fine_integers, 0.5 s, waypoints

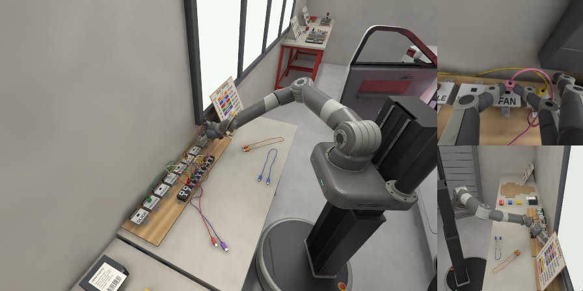R 690 -447 93, 67 -38 -64, -40 -91 12, 13, tips 0 -21 176, 30 95 176, 0 16 178, -30 94 176. Base. Camera 528 639 951, 4 -76 -65, -100 -4 -1
68959,-44653,9307,25718,-4741,11614,1308,0,-2084,17555,3034,9473,17632,0,1554,17758,-3034,9389,17634,0,0,0

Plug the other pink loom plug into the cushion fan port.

68560,-44670,8107,25927,-4086,11808,6,0,-1336,17349,3034,9430,17640,0,704,17455,-3034,9392,17628,0,-2,1
